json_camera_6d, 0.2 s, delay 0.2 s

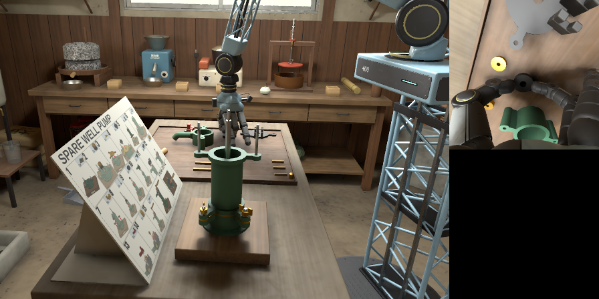R 12 -57 1456, -1 93 37, 39 35 -85, 29, tips 0 -29 158, 30 119 162, 0 23 159, -30 117 163. Base. Camera 1392, 2 -93 -37
{"arm": {"position": [0.012, -0.057, 1.456], "rotation": [0.922, -0.132, 0.363, 0.386, 0.349, -0.854], "gripper": 0.029, "thumb": [0.000, -0.029, 0.158], "index": [0.030, 0.119, 0.162], "middle": [0.000, 0.023, 0.159], "ring": [-0.030, 0.117, 0.163]}, "base": [0.000, 0.000, 0.000]}

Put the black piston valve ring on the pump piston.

{"arm": {"position": [0.013, -0.081, 1.446], "rotation": [0.922, -0.132, 0.363, 0.386, 0.349, -0.854], "gripper": 0.014, "thumb": [0.000, -0.023, 0.156], "index": [0.030, 0.107, 0.170], "middle": [0.000, 0.017, 0.157], "ring": [-0.030, 0.112, 0.167]}, "base": [0.000, 0.000, 0.000]}
